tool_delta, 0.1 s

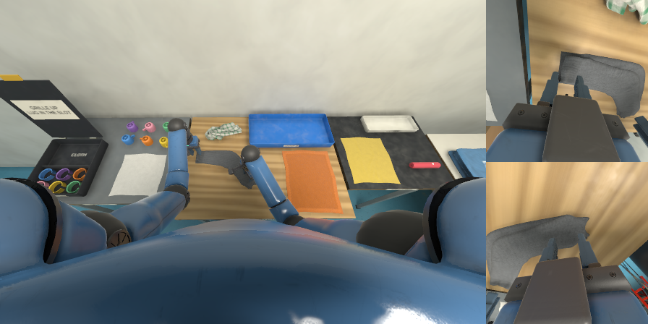R 30 785 321, 0 100 0, 56 0 -83, 42. L -264 785 462, 11 99 0, 99 -11 2, 34. Base. Head 0 63. Camera 1623, 0 89 45, 100 0 0

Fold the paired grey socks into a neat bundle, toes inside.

R500500521 L500499521501500500506 B500500500 E499499
